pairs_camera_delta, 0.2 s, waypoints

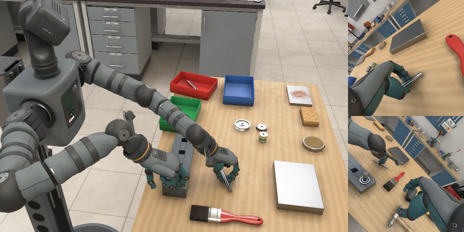R -23 182 924, 0 81 59, 100 -5 6, 48, tips 15 15 124, 24 78 125, 6 79 125, -10 40 66, -21 39 59. L 176 215 1188, 1 81 58, -98 12 -15, 10, tips 16 -36 123, 23 -62 125, 6 -62 124, -10 -42 56, -22 -42 51. Camera 881, -1 -81 -58

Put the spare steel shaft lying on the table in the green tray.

R: position x=+0 y=+0 z=+0 rotation rx=-0.1 ry=+0.0 rz=+0.0 grip=+1 thumb thumb_x=+0 thumb_y=+1 thumb_z=+0 index index_x=+0 index_y=+0 index_z=+0 middle middle_x=+0 middle_y=+0 middle_z=+0 ring ring_x=+0 ring_y=+0 ring_z=-1 little little_x=+0 little_y=+0 little_z=+0 | L: position x=-1 y=-1 z=-1 grip=-10 thumb thumb_x=+1 thumb_y=-13 thumb_z=-5 index index_x=-1 index_y=+7 index_z=-2 middle middle_x=+0 middle_y=+8 middle_z=-3 ring ring_x=-1 ring_y=+0 ring_z=+0 little little_x=+0 little_y=+0 little_z=+0
